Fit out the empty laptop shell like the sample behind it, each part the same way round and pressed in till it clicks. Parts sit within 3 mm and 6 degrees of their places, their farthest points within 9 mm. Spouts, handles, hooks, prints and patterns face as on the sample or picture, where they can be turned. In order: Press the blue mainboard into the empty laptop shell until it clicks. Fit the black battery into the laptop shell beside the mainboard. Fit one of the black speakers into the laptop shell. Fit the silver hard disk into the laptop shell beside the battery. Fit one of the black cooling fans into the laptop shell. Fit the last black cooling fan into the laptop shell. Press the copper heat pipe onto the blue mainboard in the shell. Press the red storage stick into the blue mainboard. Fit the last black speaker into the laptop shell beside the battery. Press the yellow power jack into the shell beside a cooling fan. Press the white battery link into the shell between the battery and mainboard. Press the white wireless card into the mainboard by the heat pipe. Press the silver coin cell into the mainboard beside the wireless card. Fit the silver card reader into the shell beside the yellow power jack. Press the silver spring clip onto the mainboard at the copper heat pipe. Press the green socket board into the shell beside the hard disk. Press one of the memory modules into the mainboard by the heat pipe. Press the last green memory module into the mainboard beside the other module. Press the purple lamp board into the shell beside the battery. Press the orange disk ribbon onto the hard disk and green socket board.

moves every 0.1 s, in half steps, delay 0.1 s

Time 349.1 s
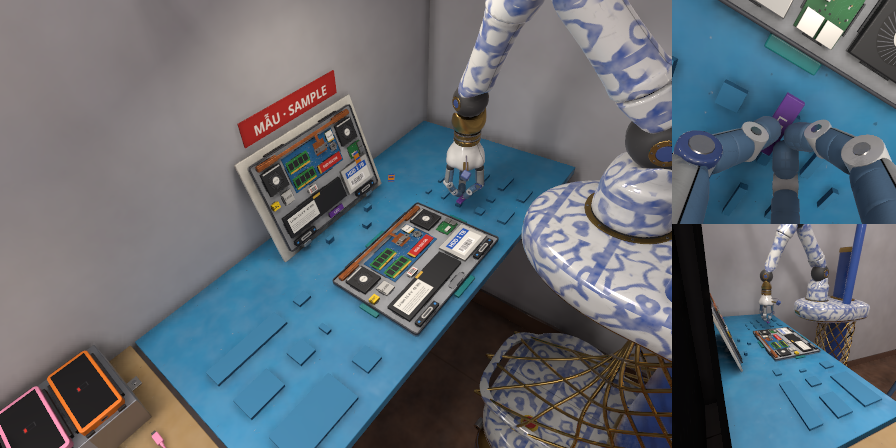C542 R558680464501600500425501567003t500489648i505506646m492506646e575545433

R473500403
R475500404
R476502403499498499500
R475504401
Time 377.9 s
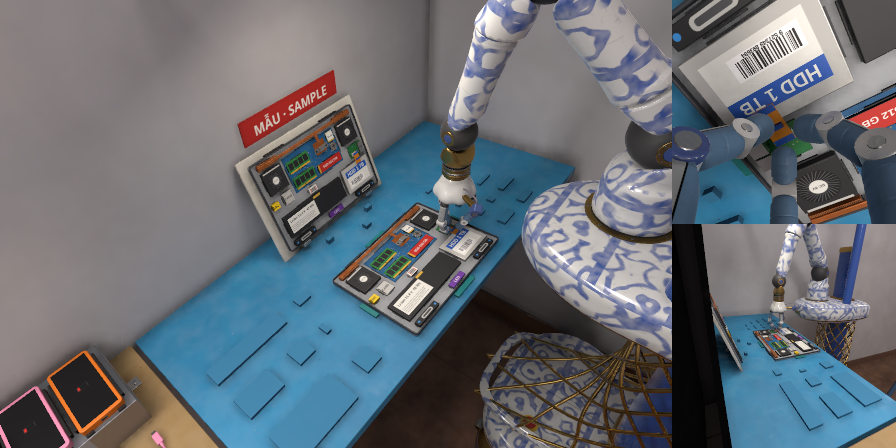C542 R548684442500600499402501521017t500483647i514508646m486508646e570545423

R526472520t500484500i515508500m485508500
R536470527t500485500i513508500m487508500
R548468535e539478505
R556466544500498500500
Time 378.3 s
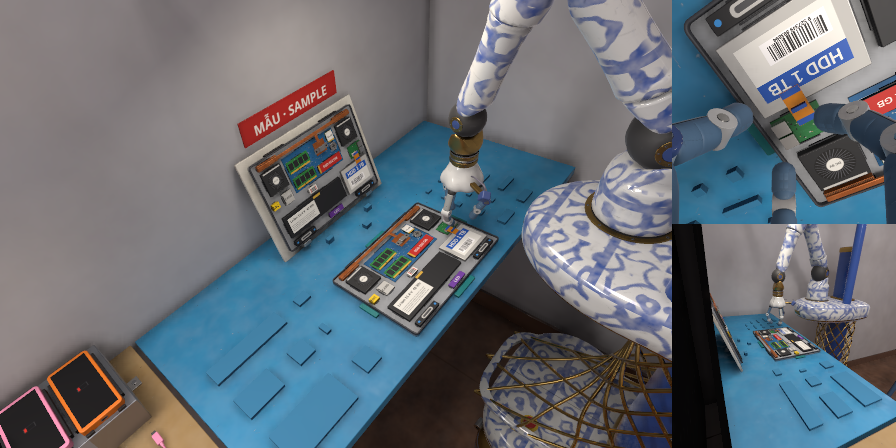C542 R553678446500600499402500521051t500466647i529517646m471517646e577541423

R560460545t500499500
R559454544501498499500
R549456536
R538464530
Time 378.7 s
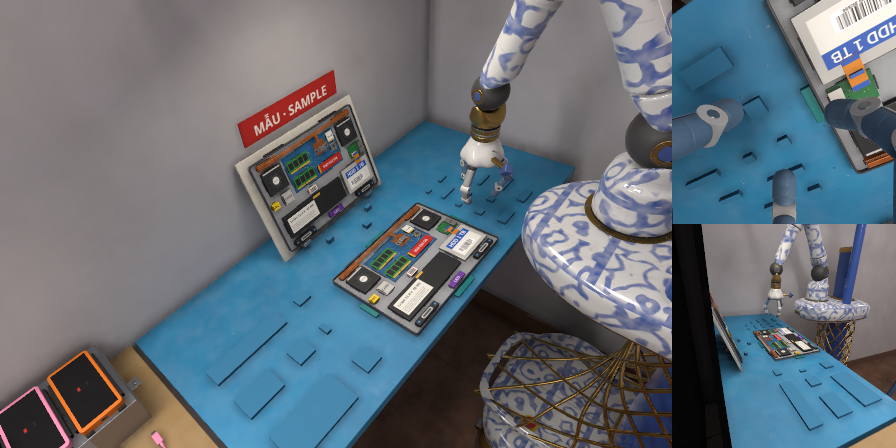C542 R565669455500600499402500519061t500461647i533519646m467519646e588535424

R527476521
R518486514
R508494506
R501498501
